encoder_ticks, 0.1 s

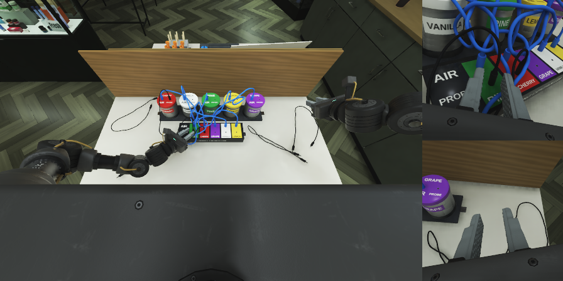R joints 84 81 -102 132 -29 -47 -85, 517 -419 267, 80 0 -60, 19 -95 25, 28. L joints 43 40 -111 107 44 -24 -134, 487 111 75, 75 -58 -33, -61 -80 1, 24. Torso joints 830. Base. Head 0 63. Camera 114 -1 706, 46 0 -89, 0 -100 0
3004,2967,889,3545,1724,1519,1081,28,2533,2509,789,3266,2550,1776,525,24,830,0,0,2048,2048,2763

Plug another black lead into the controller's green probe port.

3004,2967,889,3545,1723,1518,1082,28,2579,2606,767,3364,2463,1752,558,24,830,0,0,2048,2048,2763
